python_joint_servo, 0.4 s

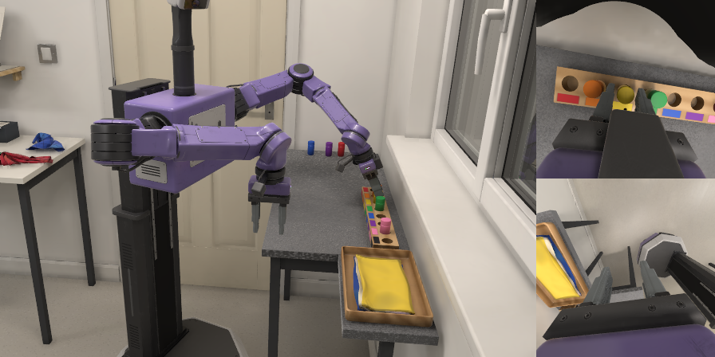R joints 125 60 60 117 -44 -100 -27, 446 -239 972, 0 0 -100, -94 -33 0, 50. L joints 123 61 37 106 56 61 -127, 566 370 870, 41 15 -90, 34 -94 0, 39. Torso joints 715. Base. Camera 909 -1235 1515, -40 85 -36, 90 43 2
right.servo_j([2.176, 1.044, 1.043, 2.041, -0.766, -1.742, -0.473])
right.gripper.move(0.050)
left.servo_j([2.155, 1.060, 0.650, 1.844, 0.985, 1.065, -2.216])
left.gripper.move(0.039)
torso.move(0.715)
base.move(0.000, 0.000, 0.000)

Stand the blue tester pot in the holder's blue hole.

right.servo_j([2.177, 1.042, 1.043, 2.041, -0.766, -1.742, -0.472])
left.servo_j([2.519, 1.412, 0.465, 2.055, 0.779, 1.395, -2.333])
